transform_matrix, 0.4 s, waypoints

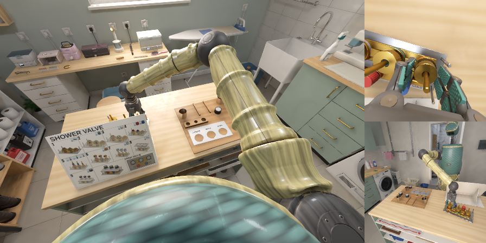R 783 94 927, 0 -1 -100, -21 -98 1, 56. Base. Head -16 50. Camera 124 -21 1615, 61 -17 -77, -27 -96 0
matrix: 0.978 -0.209 0.001 0.783 -0.209 -0.978 -0.015 0.094 0.004 0.014 -1.000 0.927; gripper: 0.056
base: 0.000 0.000 0.000
head: -0.277 0.877

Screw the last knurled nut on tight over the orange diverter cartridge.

matrix: 0.973 -0.231 0.000 0.783 -0.231 -0.973 -0.015 0.093 0.004 0.014 -1.000 0.927; gripper: 0.038
